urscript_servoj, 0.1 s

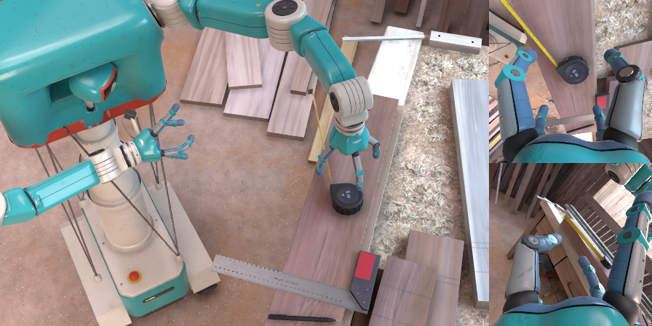R joints 73 23 -92 112 116 20 43, 287 178 144, -2 100 0, 100 2 0, 39, tips 0 -26 123, 94 0 111, 0 27 123, -96 0 109. L joints 89 59 -72 49 -87 97 88, 593 445 205, 3 4 -100, 19 98 4, 117, tips 0 65 123, 65 0 123, 0 -65 124, -65 0 123. Torso joints 435. Camera 1316 -113 1429, -55 23 -80, 45 89 -5
servoj([1.2816, 0.4064, -1.6070, 1.9488, 2.0238, 0.3537, 0.7473]) # right
rq_move(175) # right
set_thumb([0.000, -0.026, 0.123]) # right
set_index([0.094, 0.000, 0.111]) # right
set_middle([0.000, 0.027, 0.123]) # right
set_ring([-0.096, 0.000, 0.109]) # right
servoj([1.5554, 1.0242, -1.2617, 0.8478, -1.5230, 1.6935, 1.5356]) # left
rq_move(19) # left
set_thumb([0.000, 0.065, 0.123]) # left
set_index([0.065, 0.000, 0.123]) # left
set_middle([0.000, -0.065, 0.124]) # left
set_ring([-0.065, 0.000, 0.123]) # left
set_torso([0.435])

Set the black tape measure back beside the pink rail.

halt
